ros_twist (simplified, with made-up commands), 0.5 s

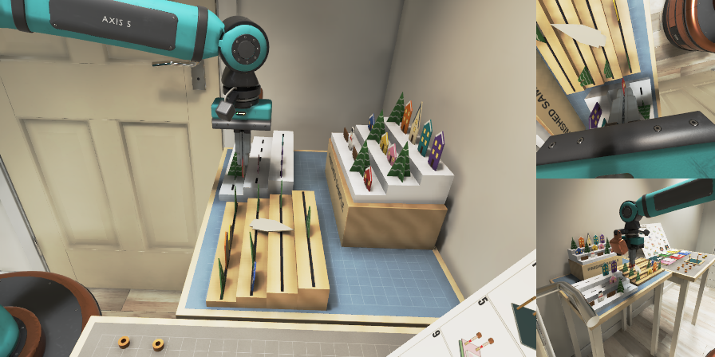R 591 349 127, 1 -1 -100, -96 -28 0, 1. Camera 837 -243 475, -26 81 -53, 95 32 2

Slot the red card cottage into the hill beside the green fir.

twist: {linear: {x: -0.054, y: 0.052, z: -0.100}, angular: {x: 0.00, y: -0.01, z: -0.02}}
gripper: {position: 0.000}
